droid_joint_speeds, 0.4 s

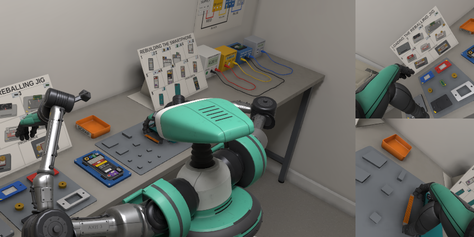R joints 139 76 -124 120 66 -62 56, 538 -298 21, 0 0 -100, 100 -10 0, 77, tips 15 0 124, 24 93 125, 6 91 125, -10 40 65, -22 39 59. L joints 145 74 -84 112 94 -98 38, 457 301 281, 0 0 -100, -100 0 0, 96, tips 15 12 123, 21 -106 124, 4 -106 125, -13 -107 122, -28 -104 102. Torso joints 149. Base. Camera -490 939 1055, 51 -70 -50, -75 -65 12

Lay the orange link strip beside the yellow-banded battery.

[0.05, 0.00, 0.08, -0.01, 0.10, -0.09, -0.06, 0.23, -0.001, 0.003, 0.000, 0.000, -0.002, 0.000, 0.000, 0.003, 0.000, 0.000, 0.000, 0.003, 0.000, 0.000, 0.000, 0.00, 0.00, 0.00, 0.00, 0.00, 0.00, 0.00, 0.00, 0.000, 0.000, 0.000, 0.000, 0.000, 0.000, 0.000, 0.000, 0.000, 0.000, 0.000, 0.000, 0.000, 0.000, 0.000, 0.000, 0.000, 0.000, 0.000]
